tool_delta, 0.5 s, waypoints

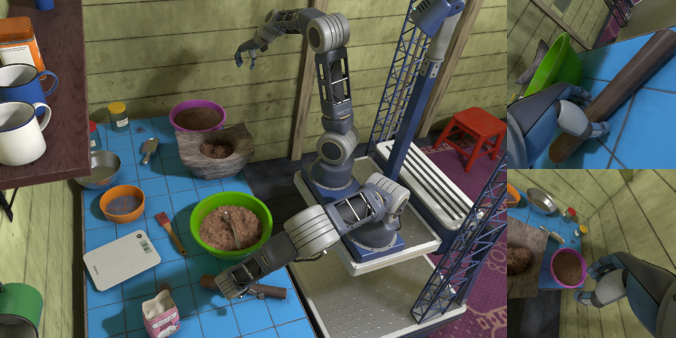R 9 781 1457, 0 100 0, -93 0 36, 35, tips 13 15 104, 17 64 105, 3 63 105, -10 64 102. L 18 1180 726, 0 100 0, -13 0 -99, 41, tips 13 -14 104, 18 -67 105, 4 -68 105, -10 -70 102. Camera 1202, 4 67 74, 100 -5 0

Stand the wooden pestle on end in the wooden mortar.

R500500500500500500501t500500500i500500500m500500500r500500500 L500500500500500500496t500499500i500503500m500504500r500505500
